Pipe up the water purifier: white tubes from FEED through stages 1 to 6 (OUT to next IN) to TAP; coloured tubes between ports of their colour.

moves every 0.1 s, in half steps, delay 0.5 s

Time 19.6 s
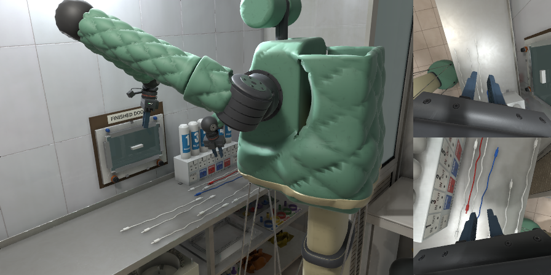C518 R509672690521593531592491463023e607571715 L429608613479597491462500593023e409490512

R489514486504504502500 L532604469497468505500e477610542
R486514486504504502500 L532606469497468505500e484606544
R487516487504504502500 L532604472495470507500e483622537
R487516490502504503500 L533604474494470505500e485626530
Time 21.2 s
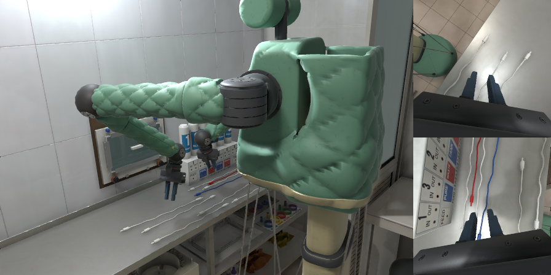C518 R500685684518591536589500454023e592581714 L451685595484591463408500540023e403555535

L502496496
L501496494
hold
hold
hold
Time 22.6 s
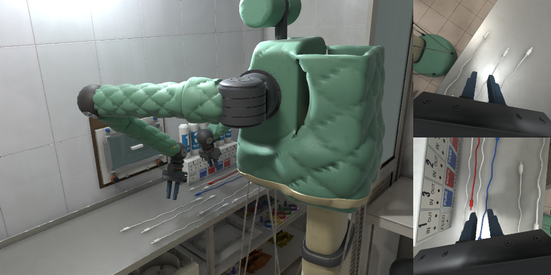C518 R506685690520591536587500451023e603581720 L454685603483592464410500543023e406555550

B516453453
B514458457
B513461461
B511468468
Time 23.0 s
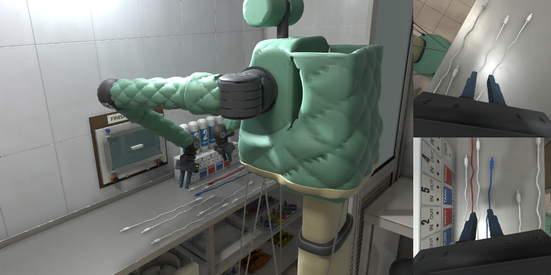C518 R530686715524591533581500442023e631581732 L469685634478591466416500553023e415555588

B508477477
B505485484
hold
hold
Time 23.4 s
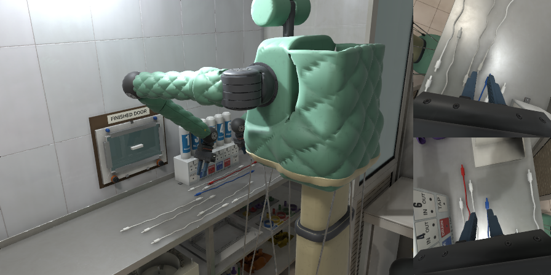C518 R561685738528591530573500432023e661581742 L489685666474591469423500564023e428555625

hold
hold
hold
hold
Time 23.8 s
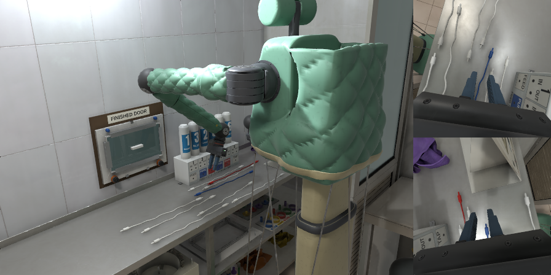C518 R576685747529591528569500427023e672581745 L500685679472591470427500569023e434554638

hold
hold
hold
R496502502 L497504501
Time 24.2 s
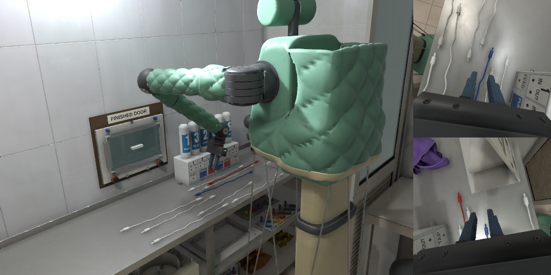C518 R575685746530591528569500427023e673581744 L499685678472592471427500569023e435555639

R499514513 L498516511
R498530534 L497530527
R495540553 L496540545
R490546572 L494548562e525570516
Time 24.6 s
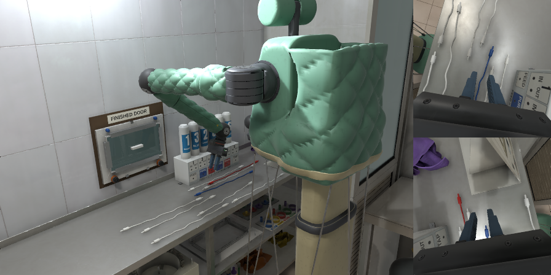C518 R576686747529591528569500427023e673581744 L500685679472591470427500569023e435555639

R491548579500498500500 L493550568500498500500e522588507
R491548575 L493550564
R491542563 L492544554
R495530542 L497532536
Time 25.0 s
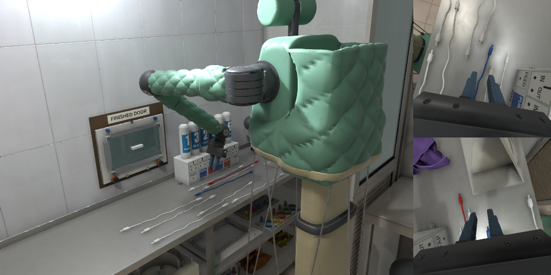C518 R575690752529591528569500427023e671583745 L499690683472591470427500568023e438560641

R496516521 L498520518
R499506506 L501508506
hold
hold
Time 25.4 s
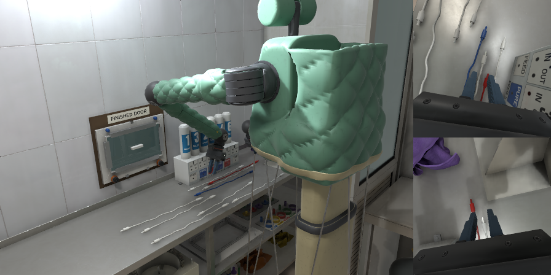C518 R573701768530591528569500428023e665586746 L498701697473591469426501568023e443573643

hold
hold
hold
R501496498
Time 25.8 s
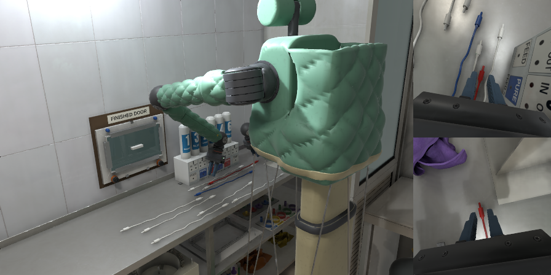C518 R573705773529591528569500428023e664587746 L498705701473591470426500568023e445576645

L501496498
hold
hold
hold
R498502499 L494502491500500500477
